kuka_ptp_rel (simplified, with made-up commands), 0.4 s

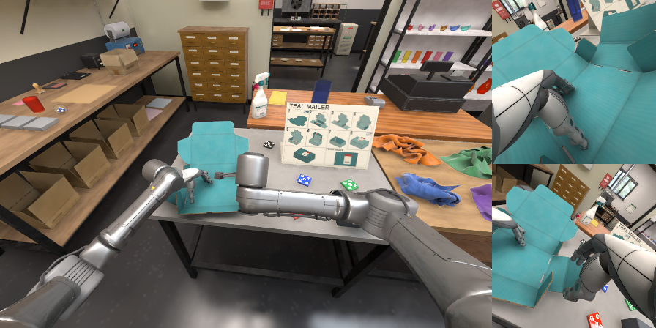R joints 55 25 -69 115 15 -99 89, 600 23 160, 14 2 -99, 99 -3 14, 61, tips 12 12 134, 25 91 136, 6 88 135, -11 89 131. L joints 23 32 -23 98 44 -64 12, 658 222 18, -4 -21 -98, -92 39 -4, 104, tips 9 10 133, 25 -112 135, 7 -112 135, -11 -113 131. Torso joints 809. Base. Head 3 42. Camera 134 4 664, 74 4 -67, 5 -100 0

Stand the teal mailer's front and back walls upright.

R: PTP_REL {A1 -2.73, A2 -3.03, A3 -13.48, A4 1.15, A5 -18.45, A6 4.54, A7 3.08}
R: GRIP(31.0)
R: SET_thumb({thumb_x 1.0, thumb_y 11.1, thumb_z 0.6})
R: SET_index({index_x 0.0, index_y -13.6, index_z 0.1})
R: SET_middle({middle_x 0.0, middle_y -10.4, middle_z 0.1})
R: SET_ring({ring_x 0.0, ring_y -13.4, ring_z 0.1})
L: PTP_REL {A1 0.03, A2 -0.03, A3 -0.02, A4 -0.13, A5 0.02, A6 0.06, A7 -0.06}
L: GRIP(90.9)
L: SET_middle({middle_x -0.1, middle_y -1.0, middle_z -0.1})
